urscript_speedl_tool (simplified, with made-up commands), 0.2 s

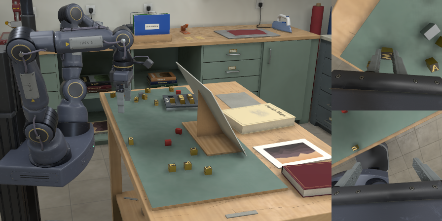R -140 492 1360, 0 100 0, -9 0 -100, 110. L -219 690 2081, 0 100 0, 80 0 -61, 23. Base. Camera 1587, 0 36 93, 100 0 0

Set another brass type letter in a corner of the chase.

right: speedl(in_tool([0.000, 0.000, 0.000, 0.00, 0.00, 0.00]), a=5)
right: rq_move(0)
left: speedl(in_tool([0.004, 0.003, -0.086, 0.00, 0.00, 0.00]), a=5)
left: rq_move(255)
set_base([0.000, 0.000, 0.00])
